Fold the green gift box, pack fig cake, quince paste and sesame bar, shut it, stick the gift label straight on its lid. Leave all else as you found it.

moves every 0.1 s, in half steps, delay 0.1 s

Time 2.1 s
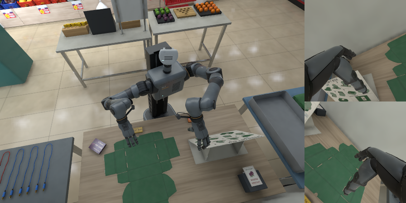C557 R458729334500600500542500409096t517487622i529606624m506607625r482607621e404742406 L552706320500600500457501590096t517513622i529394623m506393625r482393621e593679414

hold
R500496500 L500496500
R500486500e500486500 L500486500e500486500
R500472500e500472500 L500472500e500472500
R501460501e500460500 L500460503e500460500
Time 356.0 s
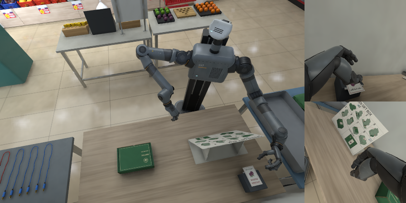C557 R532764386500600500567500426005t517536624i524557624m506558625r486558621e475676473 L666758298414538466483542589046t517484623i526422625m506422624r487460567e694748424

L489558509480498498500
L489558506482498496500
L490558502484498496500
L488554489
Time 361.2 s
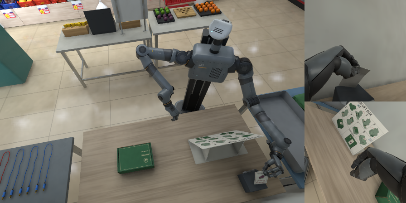C557 R532764386500600500567500426005t517536624i524557624m506558625r486558621e475676473 L664757283417533455485564575000t517460623i524449625m506447624r487458557e682745406

L508480494494500500500
L501494499
hold
hold
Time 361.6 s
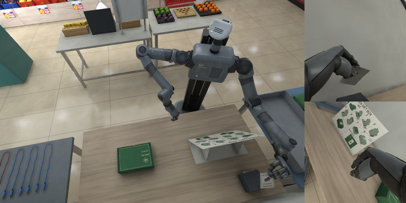C557 R533764386500600500567500426005t517536624i524557624m506558625r486558621e475676473 L666752281417531454485568572000t517460623i524449625m506447624r486458557e682743403

L536496529
L573490556
L591486570e549510558
L589486569e548504554
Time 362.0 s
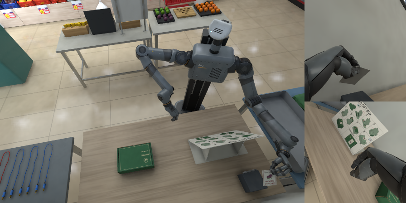C557 R532764386500600500567500426005t517536624i524557624m506558625r486558621e475676473 L674751286417531454485568572000t517460623i524449625m506447624r486458557e686745408

L586488569
L581488566
L574488573
L564488583
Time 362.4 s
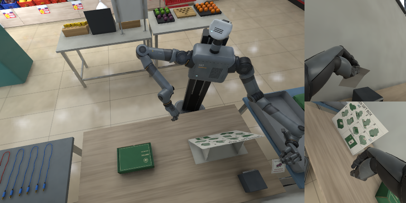C557 R533764386500600500567500426005t517536624i524557624m506558625r486558621e475676473 L693748301417531453485568572000t517460623i524449625m506447624r486458557e695746420

L547490595500502500500
L531494601e516512590
R499500501 L510496606e505514599
L494498608e492514601
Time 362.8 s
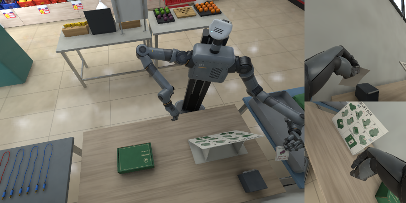C557 R533764386500600500567500426005t517536624i524557624m506558625r486558621e475676473 L704746321417531453485568572000t517460623i524449625m506447624r486458557e700748437

L486498608499508501500t502490497m500503499e487510592
L481500607499512501500e486504584
L480500605499514501500
L481500607500516500500
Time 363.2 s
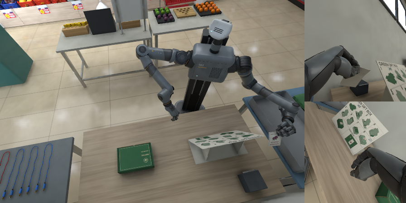C557 R532764387500600500567500426005t517536624i524557624m506558625r486558621e475676473 L702745345416531456488568572000t517460623i524449625m506447624r486458557e697750458

L483500608500514500500
R500500500 L481500607500514503500
L477500605500516503500e476486571
L470500601499516501500e473482569
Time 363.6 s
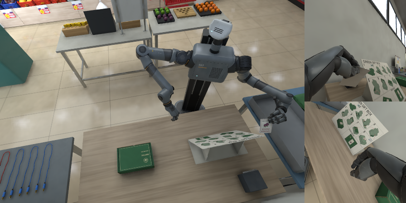C557 R532764387500600500567500426005t517536624i524557624m506558625r486558621e475676473 L698745369412531464494568573000t517460623i524449625m506447624r486458557e692749475

L453500590500514500500
L431502572500514500500
L408502539499516501500
L396502508499516501500
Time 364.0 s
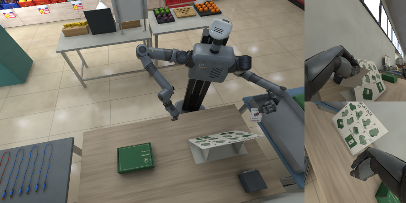C557 R533764387500600500567500426005t517536624i524557624m506558625r486558621e475676473 L688745388409532473502568573000t517460623i524449625m506447624r486458557e684745489

L394504484501514501500e493494513
L392504474501514501500e516488507
L393504473500512500500e514498494
L395502471500512500500i499509496
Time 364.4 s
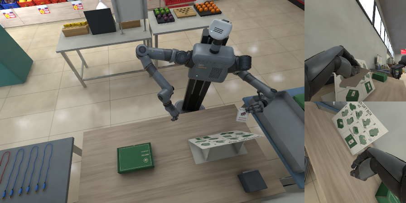C557 R532764386500600500567500426005t517536624i524557624m506558625r486558621e475676473 L665745387406531483509568573000t517460623i524449625m506447624r486458557e681744492

L395502471500512500500
L402502473500510500500
L437500482500506500500
L480500492
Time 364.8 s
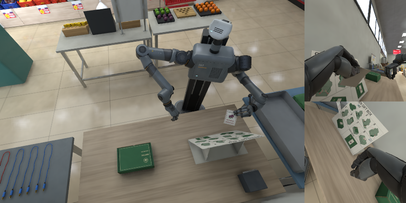C557 R532764387500600500567500426005t517536624i524557624m506558625r486558621e475676473 L642746381405530492516568572000t517461623i524449625m506447624r486458557e682747488

hold
hold
hold
L499500499
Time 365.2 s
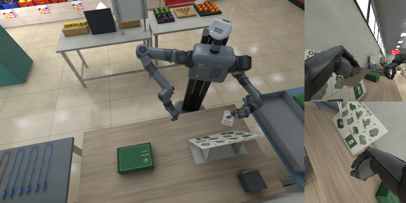C557 R533764387500600500567500426005t517536624i524557624m506558625r486558621e475676473 L640746380405531493516568571000t517461623i524449625m506447624r486458557e682748487

L497500497
L497500497
hold
hold
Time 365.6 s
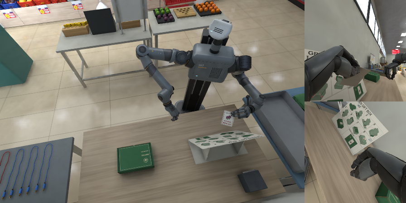C557 R532764387500600500567500426005t517536624i524557624m506558625r486558621e475676473 L639746380405531492516568571000t517461623i524449625m506447624r486458557e682748487

hold
B500500496
B500500488
B500500478
R499500501 L497500500 B500500468
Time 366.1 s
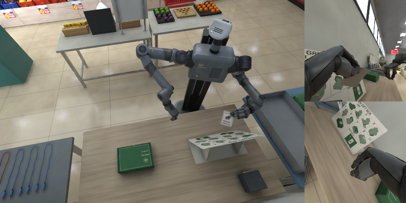C557 R531764388500600500565500424005t517536624i524557624m506558625r486558621e475676475 L637746379405531494518568571000t517461623i524449625m506447624r486458557e682748486

B500500460
R499500501 B500500453
B500500446
B500500439
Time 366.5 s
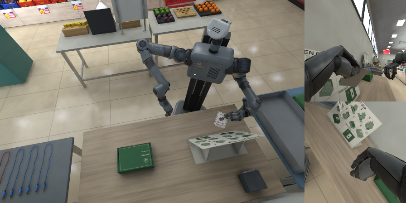C557 R520764398500600500555500417005t517536624i524557624m506558625r486558621e475676489 L624746376405531506526568568000t517461623i524449625m506447624r486458557e682748477

R499500501 L499500501500502500500 B500500433
B500500430
B500500425
B500500421
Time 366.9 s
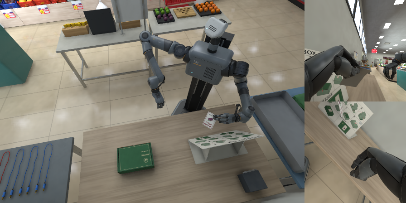C557 R505764417500600500537500407005t517536624i524557624m506558625r486558621e480676514 L603746374408531526540568561000t517461623i524449625m506447624r486458557e681748461

L499500499 B500500418
B500500417
B500500417
B500500418
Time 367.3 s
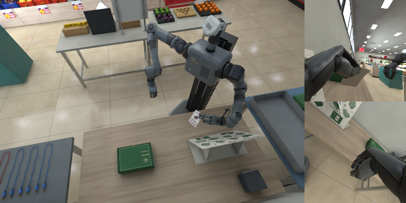C557 R494764443500600500514500401005t517536624i524557624m506558625r486558621e493676544 L578746378418531548554568550000t517461623i524449625m506447624r486458557e674749443

B500500419
B500500422
B500500426
B500500430
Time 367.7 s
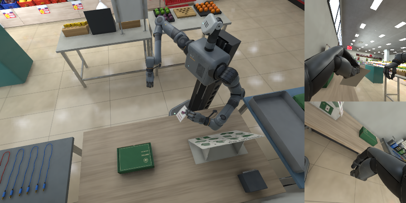C557 R488764471500600500490500401005t517536624i524557624m506558625r486558621e512676569 L555746387431531566564568535000t517461623i524449625m506447624r486458557e664749427

B500500434
L503500500 B500500441
B500500448
B500500456
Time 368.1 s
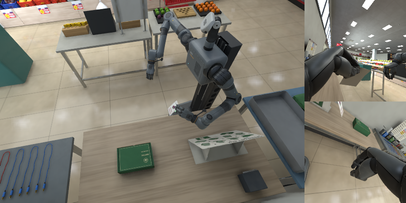C557 R489764493500600500471500404005t517536624i524557624m506558625r486558621e532676585 L538746398445531578570568522000t517461623i524449625m506447624r486458557e653748417

B500500463
B500500472
R500498497 B500500481
L501500499 B500500490
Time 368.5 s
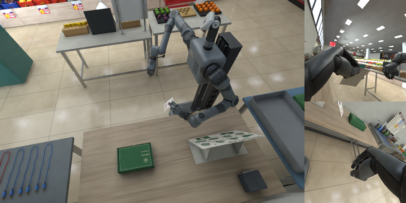C557 R491764505500600500461500408005t517536624i524557624m506558625r486558621e545676593 L531746405453531583572568515000t517461623i524449625m506447624r486458557e646748412

R500500497 L501500496500498500500 B501500497
L500500497 B506500500
B513500501
B520500500
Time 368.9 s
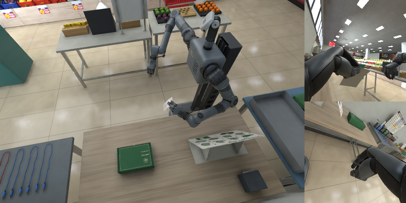C557 R491764505499600500460500408005t517536624i524557624m506558625r486558621e546676594 L529746406454531583572568515000t517461623i524449625m506447624r486458557e644748411

B527500500
B533500500
B539500501
L500500500 B545500500
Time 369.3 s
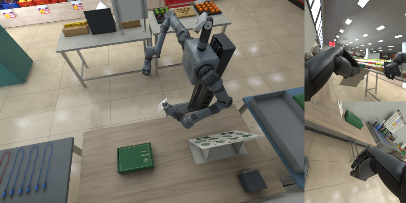C557 R478764503500600500460500408005t517536624i524557624m506558625r486558621e535676592 L516746403454531583572568515000t517461623i524449625m506447624r486458557e633748409

B551500500
B556500500
B560500500
B563500500
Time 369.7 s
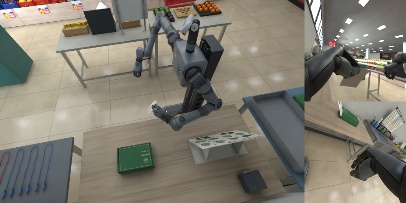C557 R456764498500600500460500408005t517536624i524557624m506558625r486558621e513676587 L494746399454531583572568515000t517461623i524449625m506447624r486458557e612748405

B568500501
B569500501
B571500500
B573500500
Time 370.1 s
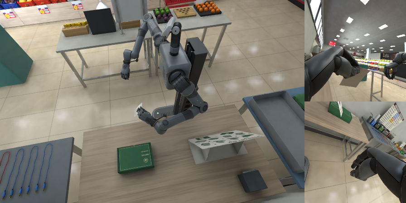C557 R427764492500600500460500408005t517536624i524557624m506558625r486558621e485676581 L465746393453531583572568515000t517461623i524449625m506447624r486458557e584748399

B574500500
B573500501
B571500501
B569500500
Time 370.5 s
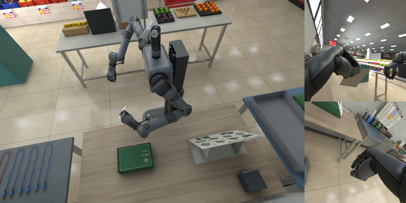C557 R396764486500600500460500408005t517536624i524557624m506558625r486558621e454676575 L434746386454531583572568515000t517461623i524449625m506447624r486458557e553748393

B568500500
B564500500
B560500500
B556500500
